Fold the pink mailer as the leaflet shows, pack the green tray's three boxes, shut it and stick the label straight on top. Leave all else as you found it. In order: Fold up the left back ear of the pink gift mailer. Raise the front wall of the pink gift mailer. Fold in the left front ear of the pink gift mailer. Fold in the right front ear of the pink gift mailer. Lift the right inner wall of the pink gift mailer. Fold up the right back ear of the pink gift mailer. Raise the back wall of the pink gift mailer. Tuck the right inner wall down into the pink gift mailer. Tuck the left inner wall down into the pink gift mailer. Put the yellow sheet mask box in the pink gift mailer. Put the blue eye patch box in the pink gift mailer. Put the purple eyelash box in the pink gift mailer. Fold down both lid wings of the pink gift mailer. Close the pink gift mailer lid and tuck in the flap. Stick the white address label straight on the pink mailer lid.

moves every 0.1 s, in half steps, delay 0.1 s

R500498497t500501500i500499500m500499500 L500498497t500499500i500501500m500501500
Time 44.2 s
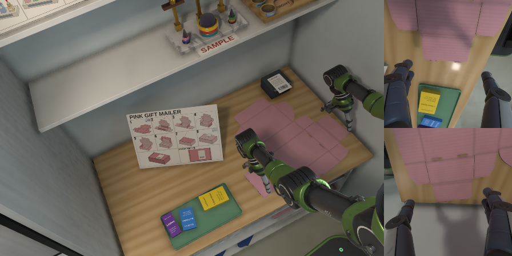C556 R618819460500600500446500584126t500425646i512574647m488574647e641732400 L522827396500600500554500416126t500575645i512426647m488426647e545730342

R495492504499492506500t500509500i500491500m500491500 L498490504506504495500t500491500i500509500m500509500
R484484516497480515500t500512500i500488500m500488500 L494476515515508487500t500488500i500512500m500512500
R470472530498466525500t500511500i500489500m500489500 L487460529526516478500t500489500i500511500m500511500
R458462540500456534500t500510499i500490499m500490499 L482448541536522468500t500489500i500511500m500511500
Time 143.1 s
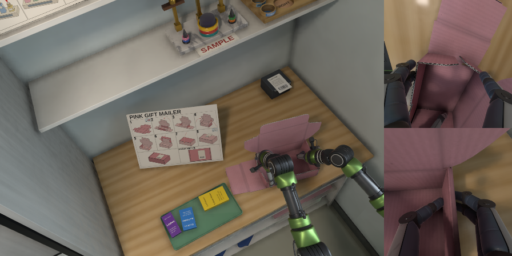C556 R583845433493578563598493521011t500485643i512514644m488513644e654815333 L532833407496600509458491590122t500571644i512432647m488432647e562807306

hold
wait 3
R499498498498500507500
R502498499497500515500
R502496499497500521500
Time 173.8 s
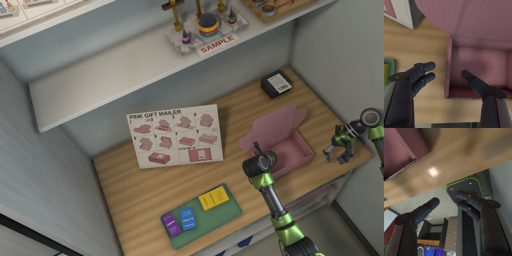C556 R605820409483593469598518503032t500475645i512524647m488524646e657807352 L527823412489591540592494539049t500534645i512468646m488468646e551803308

L523488387476494462500
R502500499 L525488386476494465500
L526488390477496470500
L521490412482498476500
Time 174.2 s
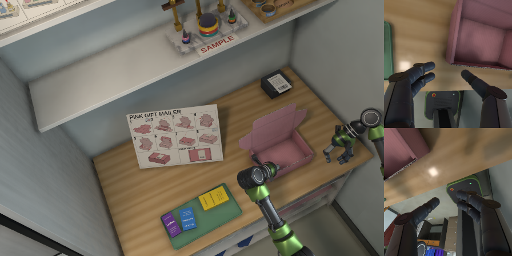C556 R605820409483593469598518503032t500475645i512524647m488524646e657807352 L531822393508596527587480544050t500534645i512467646m488468646e550808301

L514494439486500483500
L507498465491500489500
L503498482
hold
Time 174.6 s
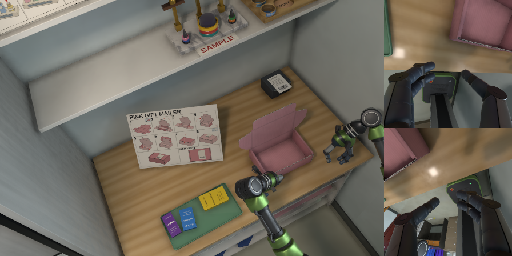C556 R605820409483594469598518503032t500475645i512524647m488524646e657807352 L534820381519596519584474547050t500534645i512467646m488468646e550810296

L502498496
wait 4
L503498497
hold
hold
hold
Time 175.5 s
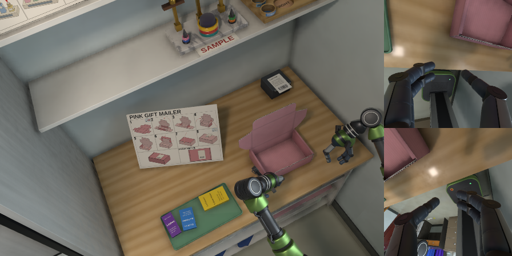C556 R605821409484594469598518503032t500475645i512524647m488524646e657807352 L535820380520596518584473548050t500534645i512467646m488468646e550810296

L502498499
R500492497 L502494499
R500482497e498482504 L502482499e498482504
R502466499e498466504 L502468499e498468501
R502452499e500452503 L500452500e498452501
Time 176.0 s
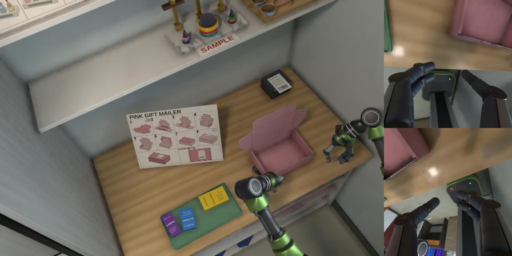C556 R605819409484593469598518503032t500475645i512524647m488524646e657807352 L535819380520596518584473548050t500534645i512467646m488468646e550810296

R502442499e498446504 L500442497e498446504
R500434497e498442507 L500434497e495444507
R500438497e498444507 L500436497e497444505
R500442497e498444504 L502442499e498446504
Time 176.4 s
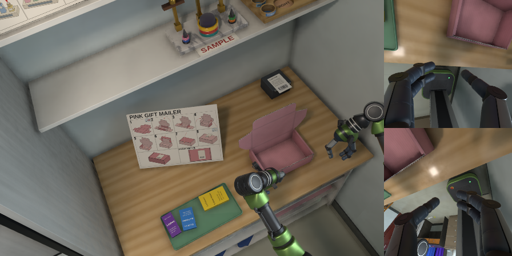C556 R605809409484594469598518503032t500475645i512524647m488524646e657798353 L535809380520596518584473548050t500534645i512467646m488468646e550801296

R500446497e500446503 L502446499e500446503
R502448499e500446503 L502450499e498446501
R502448499e500446503 L500448497e498446501
R502448499e500446503 L500448497e498446501
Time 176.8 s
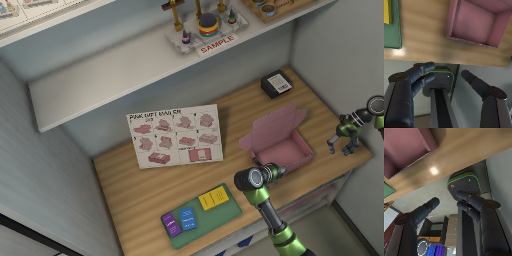C556 R605800409484594469598518503032t500475645i512524647m488524646e657789353 L535800380520596518584473548050t500534645i512467646m488468646e550792296

R500446497e498446504 L500444497e498446501
R500448497e500446503 L502448499e498446501
R500446497e500446503 L502446499e500446503
R502448499e500446503 L502448499e498446501
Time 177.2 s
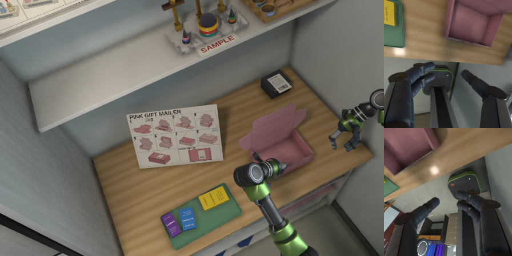C556 R605791409484594469598518503032t500475645i512524647m488524646e657780353 L535791380520596518584473548050t500534645i512467646m488468646e550783296

R502446499e500446503 L502448499e498446501
R502446499e500446503 L500446497e498446501
R500446497e500446503 L500446497e498446501
R500450497e498446501 L500448497e498446501
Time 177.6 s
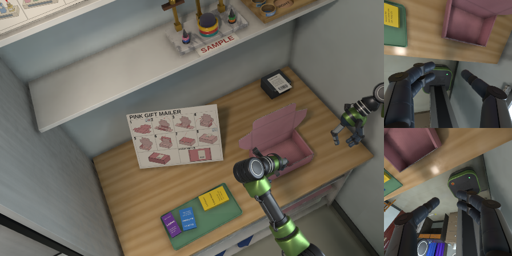C556 R605782409484594469598518503032t500475645i512524647m488524646e657771353 L535782380520596518584473548050t500534645i512467646m488468646e550774296

R500458497e500448500 L502458499e502448499
R502470499e500460500 L502470499e502460499
hold
hold
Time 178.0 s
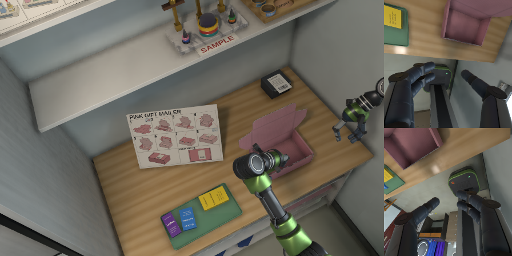C556 R605776409484594469598518503032t500475645i512524647m488524646e657763352 L535775380520596518584473548050t500534645i512467646m488468646e550766296

hold
hold
R500496497 B503503500
B511510500
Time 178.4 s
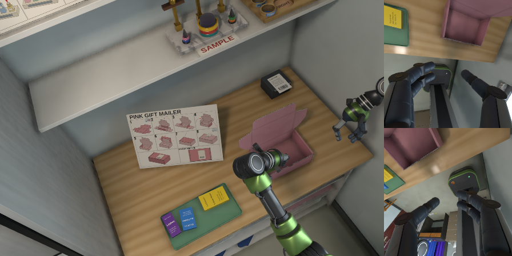C556 R605775409484594469598518503032t500475645i512524647m488524646e657762352 L535775380520596518584473548050t500534645i512467646m488468646e550765296

B522519500
B532528500
B540536500
B545541500
